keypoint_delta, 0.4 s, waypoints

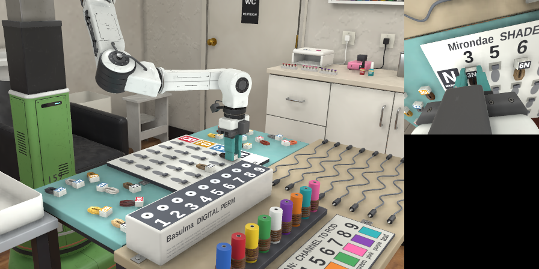R 103 464 1219, 1 100 0, -64 0 -77, 24. Base. Camera 494, 1 31 95, 100 -2 0

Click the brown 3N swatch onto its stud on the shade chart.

R500513500485500481516500518 B500500500
